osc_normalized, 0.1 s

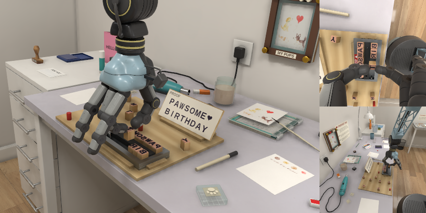R 493 -208 74, 1 0 -100, -100 3 -1, 12, tips 0 -20 158, 30 111 168, 0 16 161, -30 111 168. Base. Camera 75 -712 399, 66 65 -38, 72 -70 5

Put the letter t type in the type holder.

[-0.002, -0.004, -0.006, 0.000, 0.000, 0.000, 1.00, 0.000, 0.000, 0.000, 0.000, 0.000, 0.000, 0.000, 0.000, 0.000, 0.000, 0.000, 0.000, 0.000, 0.000, 0.000]
